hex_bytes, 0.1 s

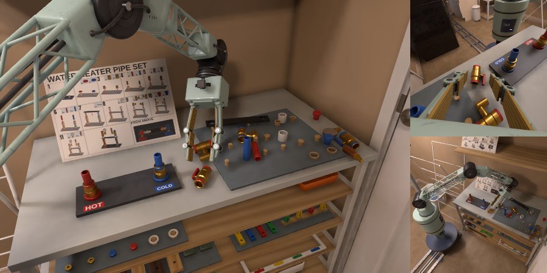R -36 553 735, -13 70 -71, -92 18 34, 70. Base. Camera 623, -2 55 83, 100 4 0

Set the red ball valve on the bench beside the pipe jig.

7FF7FD82C7F58087F49AD800800800
